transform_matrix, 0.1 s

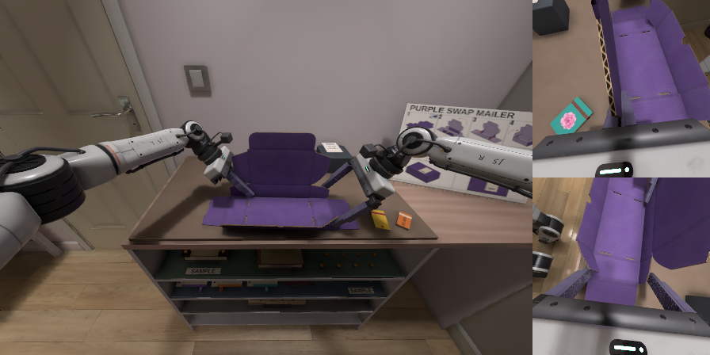R 560 -185 50, 15 50 -85, 98 1 17, 128. L 620 73 34, 0 -60 -80, -100 1 0, 3. Base. Camera 157 2 435, 81 2 -59, 3 -100 0
right matrix: -0.095 0.985 0.147 0.560 0.865 0.008 0.502 -0.185 0.493 0.175 -0.852 0.050; gripper: 0.128
left matrix: -0.012 -1.000 -0.005 0.620 -0.801 0.013 -0.599 0.073 0.599 -0.003 -0.801 0.034; gripper: 0.003
base: 0.000 0.000 0.000

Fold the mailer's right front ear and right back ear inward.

right matrix: -0.089 0.986 0.140 0.552 0.865 0.007 0.502 -0.180 0.494 0.166 -0.854 0.050; gripper: 0.092
left matrix: -0.013 -1.000 -0.014 0.618 -0.808 0.018 -0.588 0.073 0.588 0.004 -0.809 0.026; gripper: 0.000
